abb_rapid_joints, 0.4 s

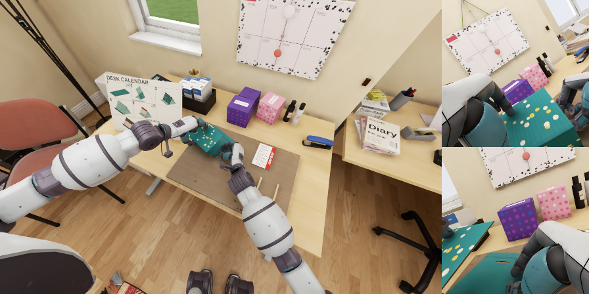R joints 20 12 -35 106 -26 -36 97, 645 69 33, 48 66 -58, 86 -48 17, 1, tips 23 43 153, 24 73 155, 9 55 93. L joints 36 57 -38 117 43 -27 13, 642 182 133, 34 -27 -90, -72 54 -44, 49, tips 21 -11 153, 21 -105 155, 8 -55 93. Torso joints 498. Base. Head 8 55. Camera 175 10 720, 57 8 -81, 14 -99 0
T_ROB_R: MoveAbsJ [20.2,12.4,-34.7,105.6,-26.0,-36.3,97.3], vmax, fine, tool0;
T_ROB_R: g_MoveTo 0.7;
T_ROB_R: Set_thumb [22.6,42.8,152.8];
T_ROB_R: Set_index [24.0,73.1,154.5];
T_ROB_R: Set_middle [8.7,54.8,93.0];
T_ROB_L: MoveAbsJ [36.0,57.0,-37.9,117.2,42.5,-26.7,12.7], vmax, fine, tool0;
T_ROB_L: g_MoveTo 49.1;
T_ROB_L: Set_thumb [21.3,-10.6,153.1];
T_ROB_L: Set_index [21.3,-105.4,154.8];
T_ROB_L: Set_middle [8.1,-54.7,93.0];
Set_torso [497.6];
Set_base [0.0,0.0,0.0];
Set_head [8.1,54.6];

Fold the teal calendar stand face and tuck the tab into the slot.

T_ROB_R: MoveAbsJ [20.3,12.3,-34.8,104.8,-26.3,-36.0,97.3], vmax, fine, tool0;
T_ROB_R: g_MoveTo 7.1;
T_ROB_R: Set_thumb [13.6,36.8,153.9];
T_ROB_R: Set_index [23.6,73.3,154.5];
T_ROB_R: Set_middle [8.7,54.8,93.1];
T_ROB_L: MoveAbsJ [41.1,54.4,-40.7,115.0,44.3,-32.9,11.6], vmax, fine, tool0;
T_ROB_L: g_MoveTo 48.5;
T_ROB_L: Set_thumb [21.5,-10.8,153.1];
T_ROB_L: Set_index [21.4,-104.7,155.2];
T_ROB_L: Set_middle [8.1,-54.8,93.0];
Set_base [0.0,0.1,0.0];
